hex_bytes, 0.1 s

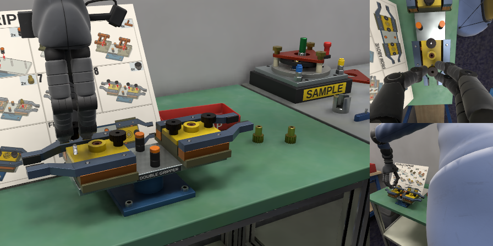R -156 221 545, 1 100 0, 36 0 -93, 14, tips 0 -19 177, 15 17 178, -15 18 178. Camera 362, 0 38 93, 100 0 0

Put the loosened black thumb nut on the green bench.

8387DE7D0800800800FFF80080080080080080080080C80B
